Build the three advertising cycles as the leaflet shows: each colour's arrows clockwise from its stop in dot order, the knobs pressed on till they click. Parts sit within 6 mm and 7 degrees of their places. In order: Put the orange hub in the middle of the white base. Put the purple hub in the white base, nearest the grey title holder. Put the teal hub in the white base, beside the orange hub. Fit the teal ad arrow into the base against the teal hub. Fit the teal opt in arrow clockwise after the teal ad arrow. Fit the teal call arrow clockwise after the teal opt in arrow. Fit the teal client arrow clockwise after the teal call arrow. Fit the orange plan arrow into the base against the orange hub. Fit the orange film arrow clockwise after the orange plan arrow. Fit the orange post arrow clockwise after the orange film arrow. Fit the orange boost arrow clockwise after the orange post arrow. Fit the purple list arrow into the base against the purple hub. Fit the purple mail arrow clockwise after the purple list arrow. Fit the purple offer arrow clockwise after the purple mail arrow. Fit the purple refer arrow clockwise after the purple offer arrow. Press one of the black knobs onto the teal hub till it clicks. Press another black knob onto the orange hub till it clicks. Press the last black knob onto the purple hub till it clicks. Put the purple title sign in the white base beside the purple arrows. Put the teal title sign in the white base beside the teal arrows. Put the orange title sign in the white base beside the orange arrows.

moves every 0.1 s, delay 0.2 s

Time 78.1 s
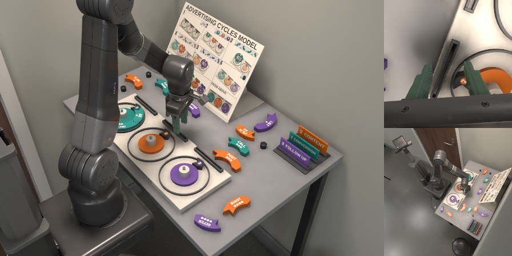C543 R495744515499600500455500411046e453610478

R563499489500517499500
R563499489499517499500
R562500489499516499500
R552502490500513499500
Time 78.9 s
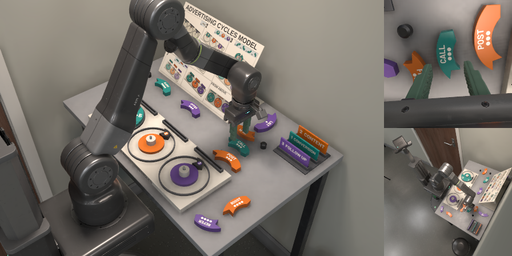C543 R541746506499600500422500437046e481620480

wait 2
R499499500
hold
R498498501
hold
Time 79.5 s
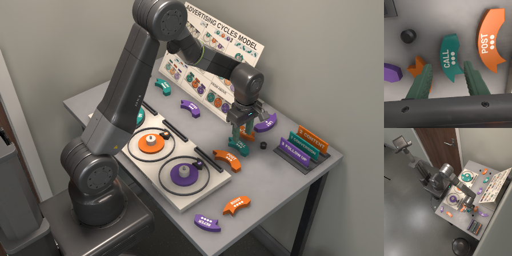C543 R543746506500600500422500438046e483621481

R498499500
hold
hold
R499506499
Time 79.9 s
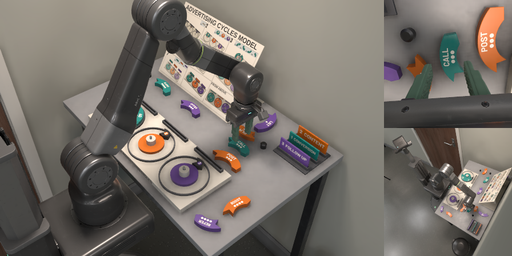C543 R542746507500600500422500438046e482621481

R500512499
R500518499
R499519499
R499516499
R499512499
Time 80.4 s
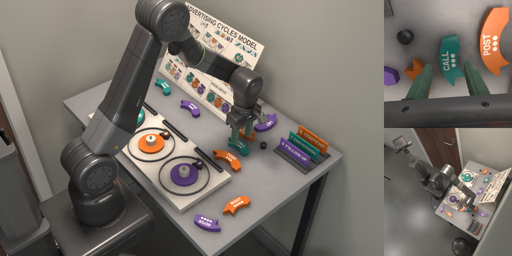C543 R542751506500600500422500438046e485623482

R499507499
R499503500
R499501500
hold
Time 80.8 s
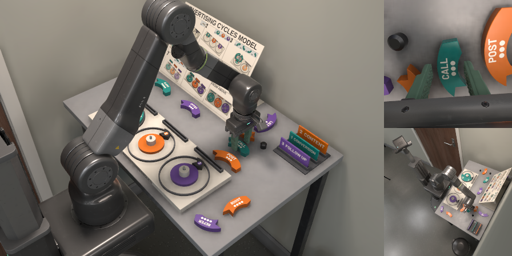C543 R542756506500600500422500438046e487626484

R499500499500500500460
R500499499500500500460
R500499500500500500460
R499499500500500500464
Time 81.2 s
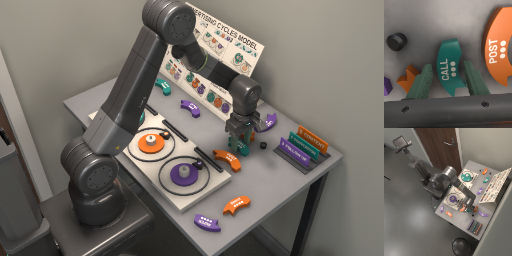C543 R542757506500600500422500438045e488626485

hold
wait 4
R499490499
R498479500500499500500
R490466502500494500500
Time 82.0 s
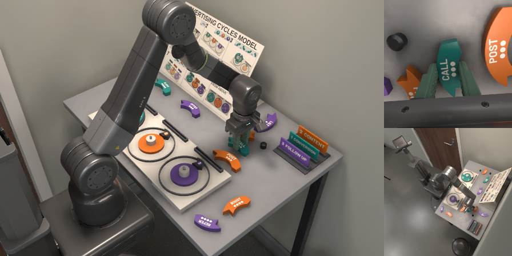C543 R542757506500600500422500438030e488626485

R480459505500488500500
R463465509500479500500
R449478514500470500500
R442490516500465500500
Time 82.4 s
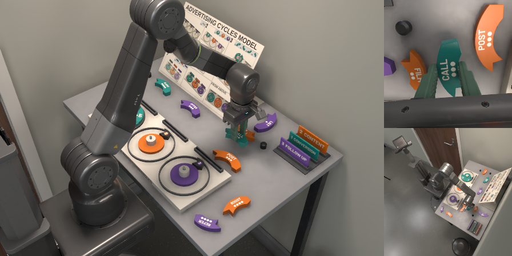C543 R538744507500600500428500431030e479619480

R440497516500464500500
R439500516500464501500
R438500516500463501500
R439500516500463501500
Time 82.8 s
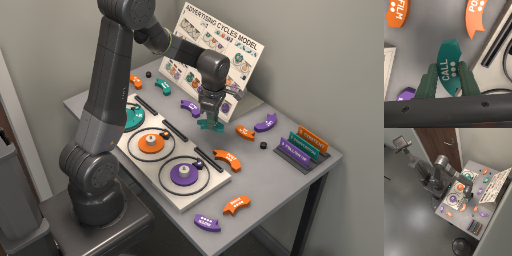C543 R515738514501600500468500405030e463612478

R439500516500463501500
R439500517500463501500
R438500517500463501500
R439500516500464501500
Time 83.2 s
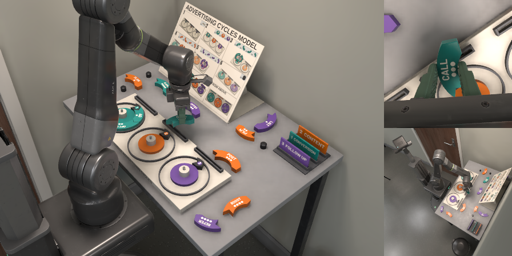C543 R489739521500600500522500402030e450609477

R439500516501464501500
R439499517501463501500
R439499517500463501500
R440500516500464501500
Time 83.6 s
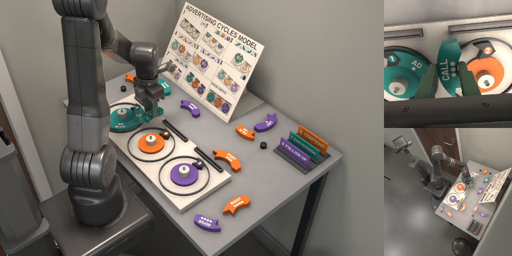C543 R463739528501600500569499427030e439607476

R442500516500465501500
R450500514500469501500
R459501511500475501500
R472508507500483501500
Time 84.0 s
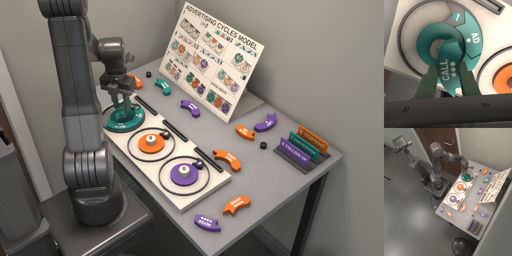C543 R438738535501600500596499473030e429608477

R483513505500490501500
R493514503
R499511501501499500500
R501506499
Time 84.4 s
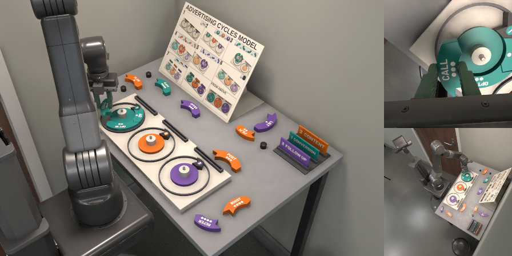C543 R425741538500600499600500500030e423610482

hold
hold
hold
hold
